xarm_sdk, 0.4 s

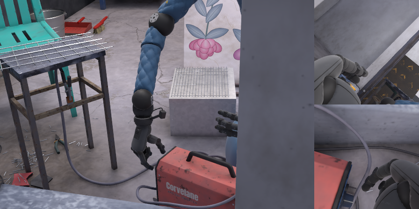R 583 -119 211, -50 9 -86, 86 15 -48, 35, tips 17 11 123, 27 82 125, 6 44 75, -13 40 67. L 420 109 438, 16 -99 5, -96 -17 -24, 96, tips 17 13 122, 29 -106 123, 6 -107 125, -18 -107 121. Camera 1171 1034 1088, -42 -79 -46, -87 49 -5
right.set_servo_cartesian([582.8, -119.3, 211.2, -150.6, -8.9, 94.7])
right.set_gripper_position(310)
right.move_thumb(16.6, 11.2, 123.3)
right.move_index(26.7, 81.9, 124.8)
right.move_middle(5.6, 43.6, 74.7)
right.move_ring(-13.1, 40.3, 66.6)
left.set_servo_cartesian([420.4, 109.1, 438.5, -79.0, -76.1, 178.6])
left.set_gripper_position(850)
left.move_thumb(16.8, 12.6, 122.0)
left.move_index(29.1, -105.9, 123.5)
left.move_middle(5.6, -106.9, 124.6)
left.move_ring(-18.0, -107.0, 121.0)

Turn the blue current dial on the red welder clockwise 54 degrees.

right.set_servo_cartesian([586.0, -156.1, 267.2, -158.6, -11.9, 96.1])
right.set_gripper_position(356)
right.move_thumb(16.6, 7.8, 123.2)
right.move_index(26.9, 85.3, 124.7)
right.move_middle(5.6, 43.4, 75.1)
right.move_ring(-13.2, 40.3, 66.8)
left.set_servo_cartesian([420.4, 108.9, 438.5, -79.2, -76.0, 178.8])
